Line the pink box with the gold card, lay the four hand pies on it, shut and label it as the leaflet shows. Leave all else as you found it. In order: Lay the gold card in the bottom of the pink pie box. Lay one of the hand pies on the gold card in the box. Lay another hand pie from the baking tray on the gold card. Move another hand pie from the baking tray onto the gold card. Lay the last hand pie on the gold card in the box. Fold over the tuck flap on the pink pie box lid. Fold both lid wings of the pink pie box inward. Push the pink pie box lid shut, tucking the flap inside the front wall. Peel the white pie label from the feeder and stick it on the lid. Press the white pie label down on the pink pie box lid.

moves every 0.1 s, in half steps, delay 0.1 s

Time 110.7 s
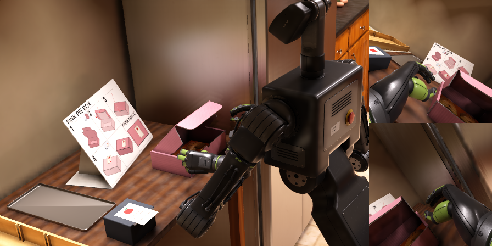C525 R530715728403518519512467594017t515531624i524562625m506563625r490540566l478539559e629725647 L485713657464527589592526529016t515469624i523437625m506437625r490460566l479461560e488712555

R490458483509492490500t500477500i500524500m500524500 L468482512483502504500t500522500i500479500m500478500e470476511
R480430472513488481500t500477500i500523500m500522500e551466590 L446476523471506507500e457464514
R470408463515482473500e554442634 L432474532461510508500e449452514
R459400458518478463500e539414669 L424474538455514507500m500497500e444442517
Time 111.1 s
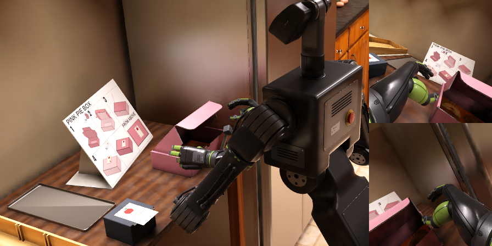C525 R527707725404524515504461592055t515512625i524582626m506583626r490540566l478539559e635722657 L478711659465537586592532523053t515487624i524419625m506419625r490460566l479461560e483707557

R453404457519474457500e510392678 L423478540453516504500e446436517
R452420463516472453500m500501500 L428484539452520500500e450434518
R452436469514474452500e450400628 L432490538453524498500e456434520
R451450473511474451500e426426593 L438498540456526495500e461436523
